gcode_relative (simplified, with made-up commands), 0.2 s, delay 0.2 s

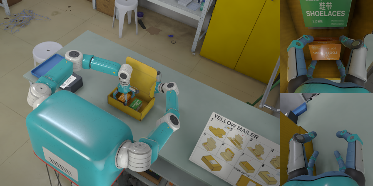R 632 17 853, 9 89 -44, 29 -45 -84, 70, tips 0 -41 123, 42 0 123, 0 42 123, -42 0 123. L 472 68 845, 1 0 -100, -71 -71 0, 87, tips 0 50 123, 50 0 123, 0 -50 123, -50 0 123. Base. Camera -456 -499 2072, 61 30 -73, 53 -85 9

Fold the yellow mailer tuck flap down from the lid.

T1 G91 G1 X0.0 Y0.0 Z0.0 A0.0 B0.0 C0.0 S69.2
T2 G91 G1 X0.9 Y0.0 Z14.6 A0.0 B0.0 C0.0 S87.1
